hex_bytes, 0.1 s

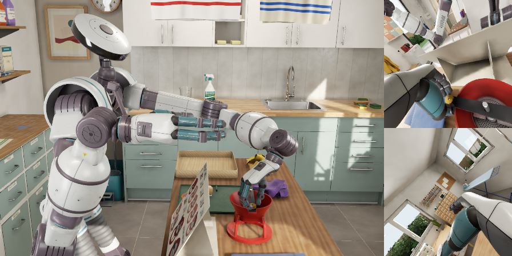R 26 219 879, 87 6 50, 50 -3 -87, 119, tips 21 -14 152, 30 130 154, 6 130 155. L 233 630 1286, -1 100 0, 85 0 53, 29, tips 22 -33 153, 34 -82 154, 9 -82 154. Base. Camera 1612, 0 26 97, 100 -1 0

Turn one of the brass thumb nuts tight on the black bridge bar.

8008008008008008000008008008008008008008008008008008008007FD80265DC27800800800800800800800800800800800800
